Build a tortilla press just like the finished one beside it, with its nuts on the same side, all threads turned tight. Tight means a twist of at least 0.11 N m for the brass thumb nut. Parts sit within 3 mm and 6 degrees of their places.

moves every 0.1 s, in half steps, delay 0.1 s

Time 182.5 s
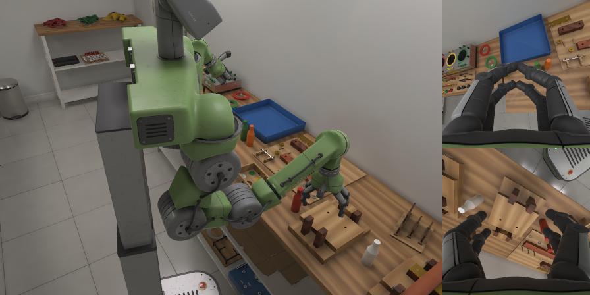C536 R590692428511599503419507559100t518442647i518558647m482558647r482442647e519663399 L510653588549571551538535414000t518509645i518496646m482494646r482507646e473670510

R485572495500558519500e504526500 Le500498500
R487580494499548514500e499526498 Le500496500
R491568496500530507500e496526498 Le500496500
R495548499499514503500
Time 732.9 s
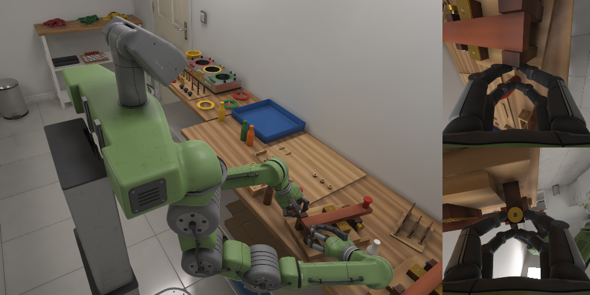C536 R588716421475542587405506469027t518478646i518521646m482509643r482491643e524698369 L578719450549586515418551473008t518512645i518488645m482494645r482504645e473684450

R478508494534500396500t501503500i500497500m500506503r500494503
R485508495524500430500t501504500i500496500
R492504498512500465500r500495503
Rt500499500i500500501
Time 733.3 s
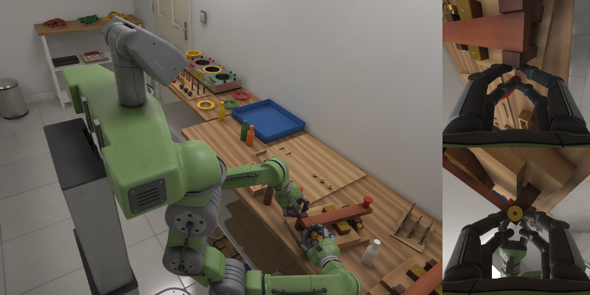C536 R585717420499532595429566477024t519479646i518519646m482514646r482486645e509706368 L578719450549586515418551473008t518512645i518488645m482494645r482504645e473684450

R499498503497500511500t500505498i500493498m500494498r500506498
R508494505485500553500t500507497i500489496m500490496r500510496
R514490508471500592500t500506498i500492497m500493497r500507497
R518492508465500609500t500506499m500496499r500504499
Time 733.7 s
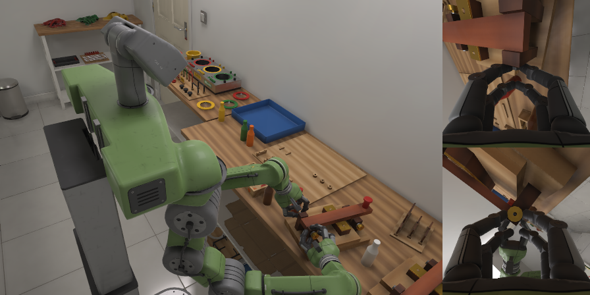C536 R586717421491536593416547473021t519480646i518517646m482508644r482491644e518702369 L578719450549586515418551473008t518512645i518488645m482494645r482504645e473684450

R520496507463500610500t500506499i500492498m500498500r500502500
R520500507464498608500i500493498m500499500r500501500
R517504506464500600500
R508502505475500571500t500504499i500492497
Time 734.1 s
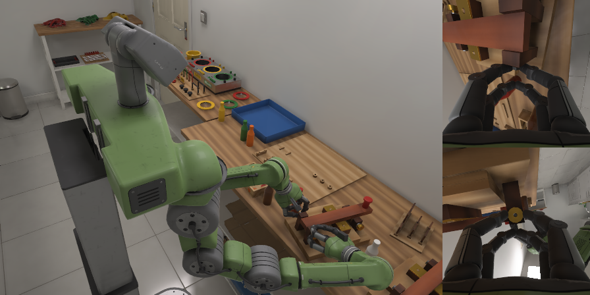C536 R590716422454537581414457472021t519481646i518518646m482507644r482493644e542683371 L578719450549586515418551473008t518512645i518488645m482494645r482504645e473684450

R501502502487500536500t500506498i500490496m500497499r500503499
R496500500496500512500t500505498i500492497m500499500r500501500
hold
hold
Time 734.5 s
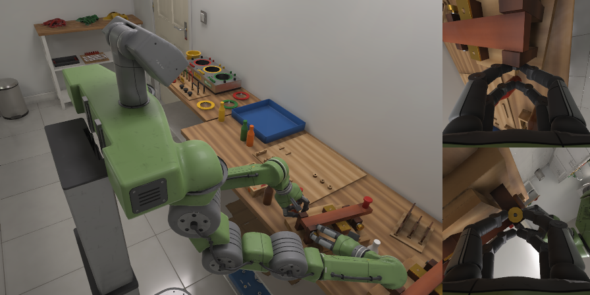C536 R590717422448534579423442474021t518481646i518518646m482507644r482493644e547678371 L578719450549586515418551473008t518512645i518488645m482494645r482504645e473684450

hold
hold
hold
R498496501498500501500t500503500i500496499
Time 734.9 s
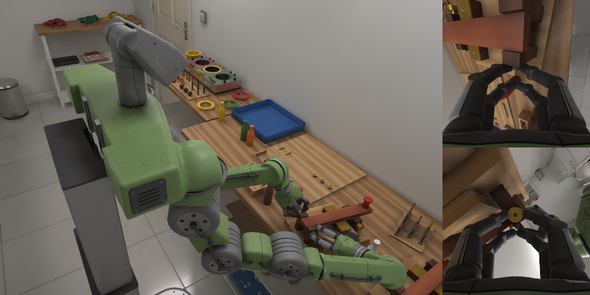C536 R590717422449534579423442474021t518480646i518518646m482507644r482493644e547678371 L578719450549586515418551473008t518512645i518488645m482494645r482504645e473684450

R498496501500500493500t500501500i500499500m500499500r500501500
R492494498512500458500t500499500i500501500m500501500r500499500e455532494
R483492494525500420500t500498500i500502500m500502500r500498500
R475492494533500399500t500498500i500502500m500503500r500497500
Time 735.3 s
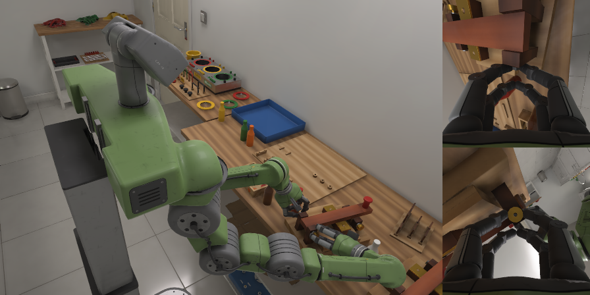C536 R590716422456539581413460472024t518479646i518519647m482508644r482492644e538685370 L578719450549586515418551473008t518512645i518488645m482494645r482504645e473683450

R473496493536500392500t500497499i500502499m500504500r500496500
R475502494537500390500t500498500i500502500m500509501r500492501
R478508494535498391500t500502500i500498500m500506502r500494502
R484508496526498419500i500496500m500504502
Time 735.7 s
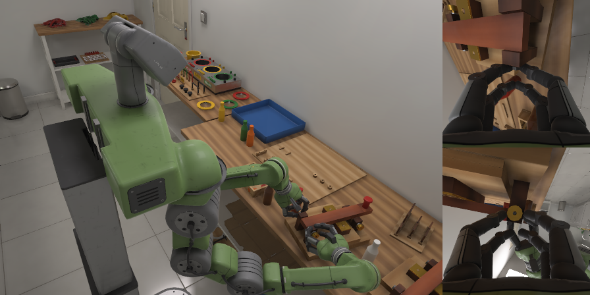C536 R586716421492537592418551473028t518477646i518521646m482515645r482485645e514703369 L578719450549586515418551473008t518512645i518488645m482494645r482504645e473683450

R492504498516500456500t500504501r500499502
Rt500504500i500496500
R498500501500500500500t500505500i500501500
R504496502489500539500t500503498i500495498m500496499r500505498
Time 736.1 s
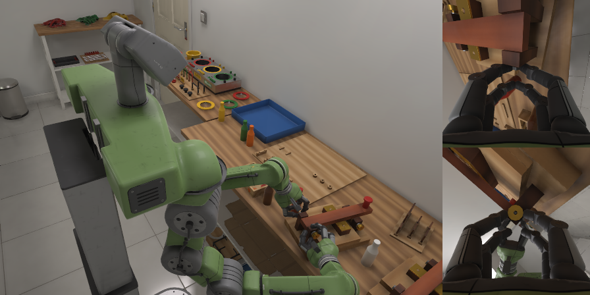C536 R585717420499532595430567477023t518480647i518519647m482516646r482484647e510705368 L578719450549586515418551473008t518512645i518488645m482494645r482504645e473683450

R511490507475500583500t500507497i500488496m500490497r500511496
R518492508466500607500t500512495i500481493m500484494r500517493
R521496508463500610500t500513495i500481493m500485493r500514493
R518500508462500609500t500515495i500481493m500489495r500511495
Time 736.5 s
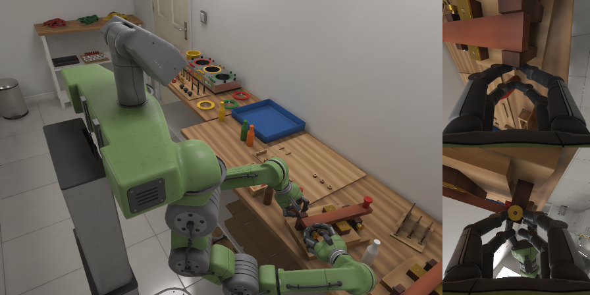C536 R588716421476541588405511469020t518481646i518517646m482507643r482494643e529694369 L578719450549586515418551473008t518512645i518488645m482494645r482504645e473683450

R517506506465500605500t500514495r500509496
R510506506471500580500t500506498i500491497m500496498r500504498
R502504503483500545500t500499500i500499500m500501500r500499500
R493500500502502492500t500498500i500500499e490504499
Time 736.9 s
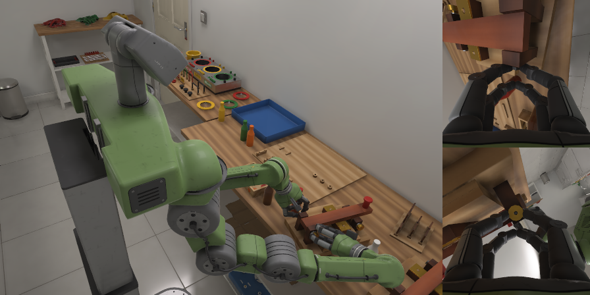C536 R591716422450535579421445474020t518482646i518518646m482507643r482494643e547678372 L578719450549586515418551473008t518512645i518488645m482494645r482504645e473683450

R484494496519502438500t500498500i500501499m500502500r500498500
R475492494530500405500t500497500i500501499m500502500r500498500
R473494493536500392500t500496500i500502500m500503500r500497500
R474500492537500387500m500503500r500497500e435558492 Le504508500
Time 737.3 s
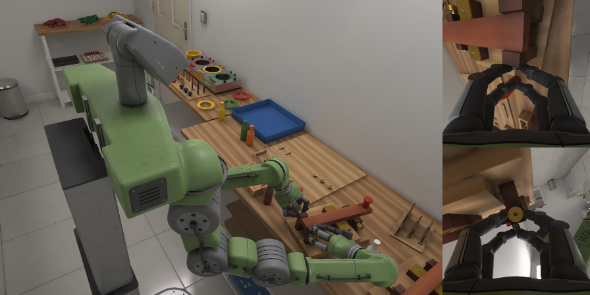C536 R589716422468543585405490469026t518478646i518520646m482509643r482492643e528693369 L578719450549586515418551473008t518512645i518488645m482494645r482504645e473683450

R477506493537500387500m500504501r500496501
R480508493531502404500t501504501i500496501m500505504r500494504
R485506498520502439500t501504500m500504503
R493500500509500472500t501505500
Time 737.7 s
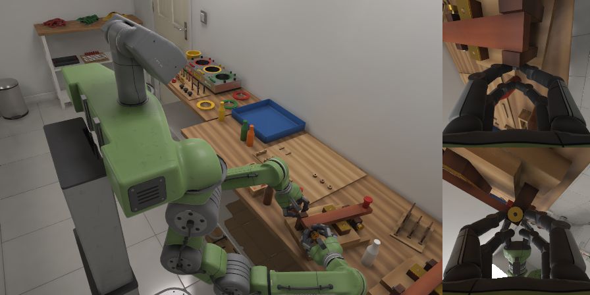C536 R585717420497534594426562476026t518478647i518520647m482514646r482487645e510702368 L578719450549586515418551473008t518512645i518488645m482494645r482504645e473684450

R498498501503500493500t500506500i500499500e500524500 Le502498499
R502496503494500522500t500505498i500492497m500494498r500507497
R508492505479500566500t500509497i500484494m500486495r500515494
R516490507469500600500t500513494i500478490m500481491r500519491
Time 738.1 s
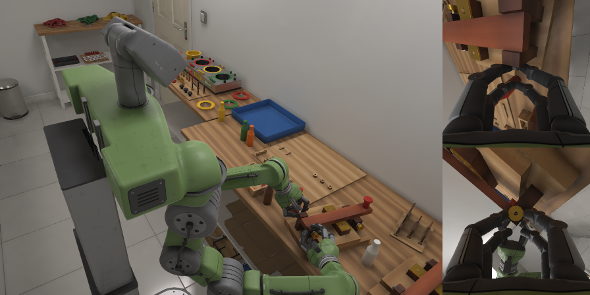C536 R586716421492537593417549473021t518481647i518518647m482510645r482491644e515702368 L578719450549586515418551473008t518512645i518488645m482494645r482504645e473684450

R520494509464500612500i500480492m500486494r500514494
R521498508463500610500t500515494i500479492m500488495r500511495
R518502508465500605500m500489495
R513504506468500591500t500509497i500486495m500493497r500507497
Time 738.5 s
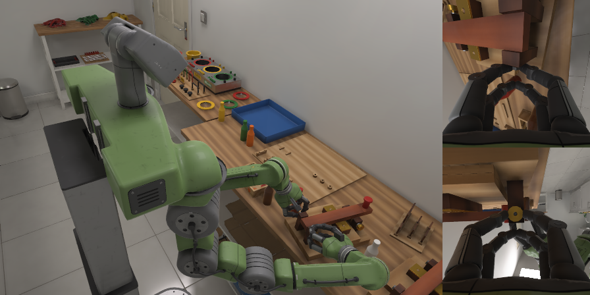C536 R590716422459539582410468470020t518482646i518517647m482506643r482495643e538685370 L578719450549586515418551473008t518512645i518488645m482494645r482504645e473684450

R507504503478500560500t500502499i500496499m500498499r500502499
R497500499493500516500t500499500i500500499m500501500r500499500
R486496497512502458500t500498500i500501500m500502500r500499500
R478494494527502416500t500498500i500501500m500502500r500498500
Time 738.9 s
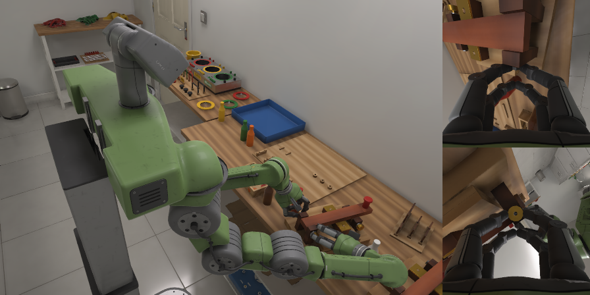C536 R591716422454538580415455472024t518480646i518519647m482508644r482493643e542681371 L578719450549586515418551473008t518512645i518488645m482494645r482504645e473684450

R473494493534500396500t500497500i500502500m500502500r500498500
R474498492537500390500t500496500i500503500m500503500r500496500
R475504494537500387500r500497500e390570491
R478508494534500393500t500503500i500496500m500506503r500493503
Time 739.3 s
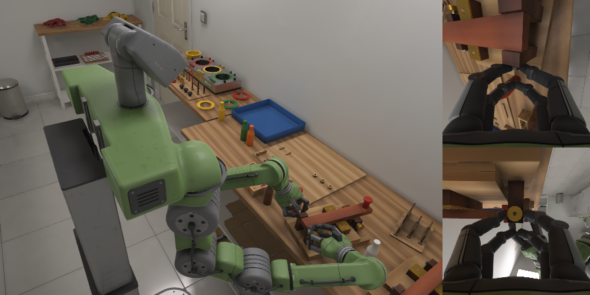C536 R587716421482541589408525470029t518476646i518521647m482510644r482491643e518699369 L578719450549586515418551473008t518512645i518488645m482494645r482504645e473684450

R485506495523500426500
R492502498512500462500i500494500
Rt500504500i500499500
R498500501499500505500t500502500
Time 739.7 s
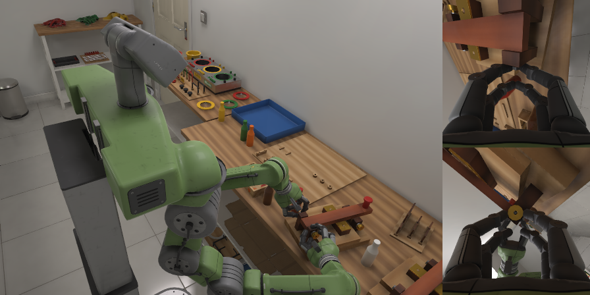C536 R585717420500532595430567477023t518479646i518518647m482515646r482485646e509704368 L578719450549586515418551473008t518512645i518488645m482494645r482504645e473684450

R505494504486500548500t500504499i500491497m500493498r500506498
R514490508472500589500t500508497i500484494m500487495r500513495
R520492509464500608500t500510496i500484494m500486494r500514495
R521496508463500610500t500511495i500483493m500489495r500511495
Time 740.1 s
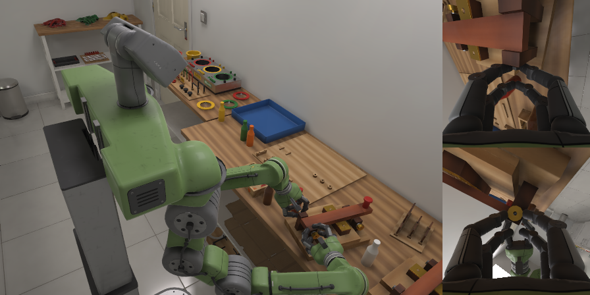C536 R587716421483541590409528470021t518480646i518517647m482507644r482492643e524696369 L578719450549586515418551473008t518512645i518487645m482494645r482504645e473684450

R518500508464500608500t501509497i500486495m500495498r500505498
R516504507465500602500t501505498i500491497m500500501r500499500
R509504504474502574500
R501502502486502539500t500506498i500490496m500499499r500501500
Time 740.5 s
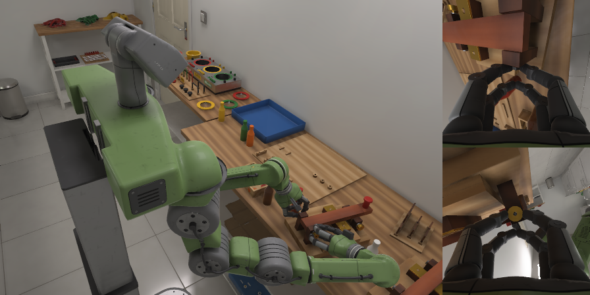C536 R591716422452536580417451472021t518480646i518517647m482507644r482493643e546678371 L578719450549586515418551473008t518512645i518488645m482494645r482504645e473684450

R496500500495500515500t500505498i500491497m500499499r500501500
R496500500498500504500
hold
hold
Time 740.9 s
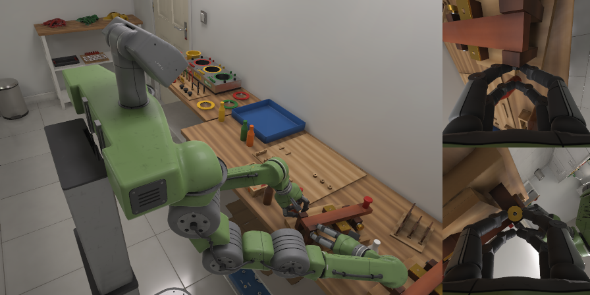C536 R591716422448534578423441475021t518480646i518517647m482507644r482492644e548676372 L578719450549586515418551473008t518512645i518487645m482494645r482504645e473684450

Rt500505499i500492498
R496498500504500491500t500502500i500497499
R489496497514500457500t500499500i500501500m500501500r500499500
R483494494526500419500
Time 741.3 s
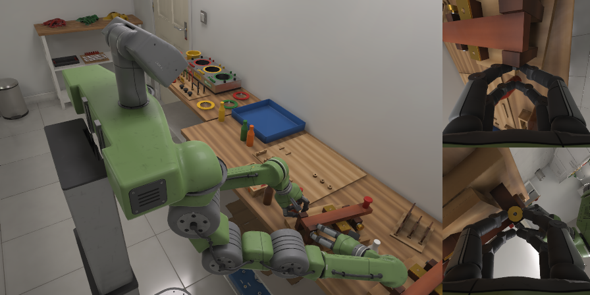C536 R591716422450536579420446474022t518480646i518518647m482507644r482492644e544680371 L578719450549586515418551473008t518512645i518488645m482494645r482504645e473684450

R474494492532498397500t500498500i500501500m500502500r500498500
R473494493537498390500t500497500i500501500m500503500r500497500
R475500494538500389500t500497500i500503500m500504500r500496500
R478506494538500391500t500501501i500497500m500507503r500494503
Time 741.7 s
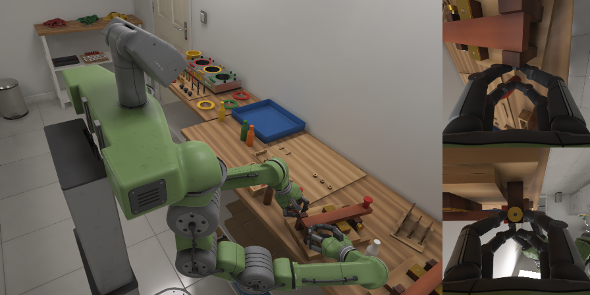C536 R587716421480542589407522469027t518477646i518520647m482509644r482490644e520699369 L578719450549586515418551473008t518512645i518488645m482494645r482504645e473684450

R484506496526500419500t500504501i500495500
R489504497516500456500
R497500499507500484500t500506500i500499500
R498500501501500502500t500504499i500494498m500496499r500504499
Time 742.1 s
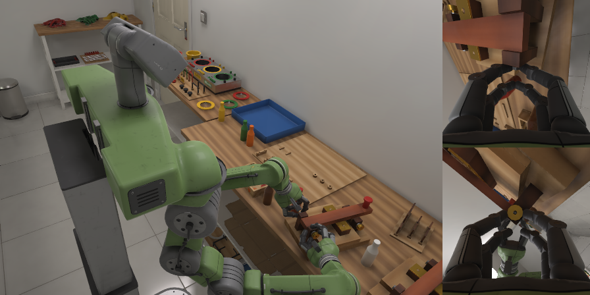C536 R585717420499532595430568477023t518479647i518518648m482515646r482485647e509705368 L578719450549586515418551473008t518512645i518488645m482494645r482504645e473684450

R505496504489500539500t500507497i500488495m500491496r500509496
R511492507474500581500t500510495i500482492m500486494r500514494
R518492508465500605500t500512495i500483493m500488495r500512495
R521496508462500611500t500513495i500483493m500491496r500509496
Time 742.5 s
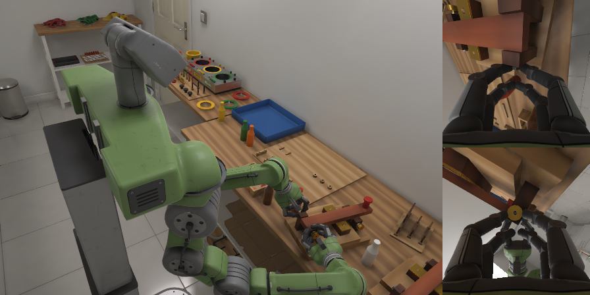C536 R587716421481541589407523470020t518480646i518516646m482506643r482494643e522697369 L578719450549586515418551473008t518512645i518488645m482494645r482504645e473684450

R521502508463500610500i500482493m500491496r500509496
R518506508465500605500t501514495i500481493
R510506506471500580500t501506498i500491497m500496498r500504498
R504504502482500544500t500499500i500499500m500501500r500499500
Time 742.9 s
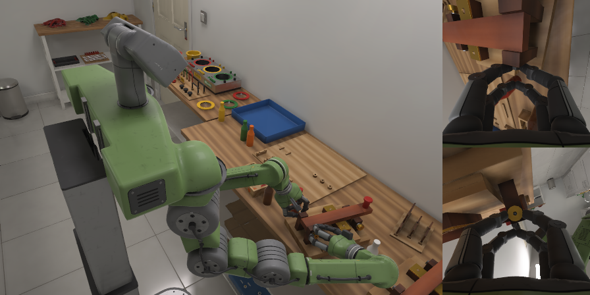C536 R591716422453537580416454472020t518481646i518517647m482506643r482494643e545679371 L578719450549586515418551473008t518512645i518487645m482494645r482504645e473684450

R493500500502500492500t500498500i500500499
R483496494520500439500t500497500i500501499m500502500r500498500
R474494492530500405500t500497500i500501499m500502500r500498500
R474494492536500392500t500497500i500502500m500503500r500497500
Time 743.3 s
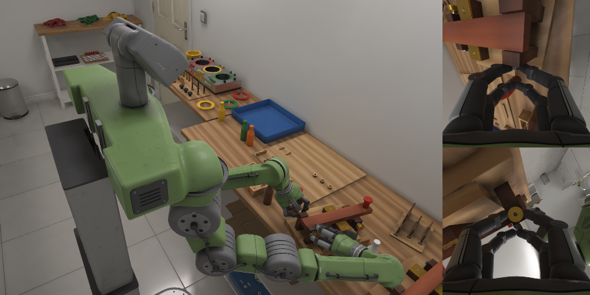C536 R590716422460541582409470470025t518478646i518519646m482508643r482492643e534688370 L578719450549586515418551473008t518512645i518488645m482494645r482504645e473684450

R475498494538500389500t500497500m500503500r500497500
R475506494539500386500i500503500m500504501r500496501
R481508495533500403500t501504500i500496500m500506503r500494503
R486504497520500439500
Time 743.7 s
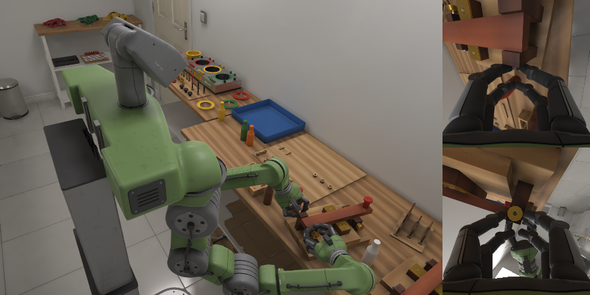C536 R586717421493537593419552473030t518475646i518521646m482512644r482489644e512704368 L578719450549586515418551473008t518512645i518488645m482494645r482504645e473684450

R493500500510500473500
Rt500504500i500501500m500501501r500499501
R504496502494500522500t500502500i500497499m500499500r500502500
R510492506479500566500t500507498i500488496m500491497r500509497
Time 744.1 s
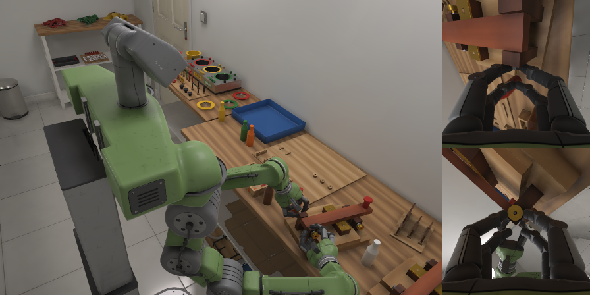C536 R585717420498532595429567477023t519480647i518519647m482516646r482484646e511705368 L578719450549586515418551473008t518512645i518488645m482494645r482504645e473684450

R516490507468500598500t500511496i500481493m500484493r500516493
R518494508463500610500t500513495i500480492m500483493r500516493
R520498509463500610500t500515495i500480492m500488495r500512495
R518502508463500606500t500515494
